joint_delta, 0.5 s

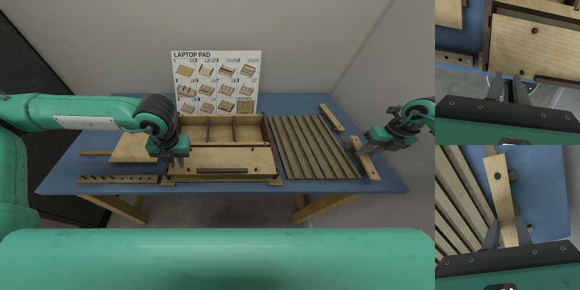R joints 110 91 -114 105 -91 86 26, 450 -577 44, 0 1 -100, -20 -98 -1, 29. L joints 91 42 -89 136 -88 91 94, 380 132 89, 0 0 -100, 0 -100 0, 21. Torso joints 588. Base. Head 0 52. Camera 130 -4 507, 62 0 -79, 0 -100 0

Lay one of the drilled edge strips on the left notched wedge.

R561428491582550523629471 L483732499543483499311500 T498 B500500500
